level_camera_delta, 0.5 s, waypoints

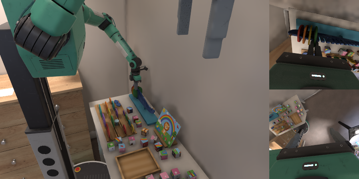R 96 89 309, 0 100 0, 11 0 -99, 110. L -4 759 1280, 0 100 0, 35 0 -94, 5. Base. Camera 889, -1 52 86, 100 2 0

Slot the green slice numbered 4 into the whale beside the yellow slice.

R500500500500500500500 L500513500500500500496 B500500500
